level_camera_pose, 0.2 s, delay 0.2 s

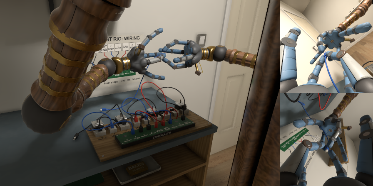R 128 185 975, -99 0 -15, 0 -100 0, 25, tips 0 -22 179, 134 0 167, 0 22 179, -135 0 166. L 106 186 964, 88 -11 46, 46 0 -89, 4, tips 0 11 179, 117 0 177, 0 -13 180, -116 0 177. Base. Camera 451, 0 37 93, 100 -1 0
R532546494401500485500400500025t500500500i500500500m500500500r500500500 L526546491588489546546500411004t500500500i500500500m500500500r500500500 B500500500

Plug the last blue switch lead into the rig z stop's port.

R540546495401500485500400500024t500499500i511500492r489500491 L526546491588489546546500411000t500467474i499500500m500548458r501500500
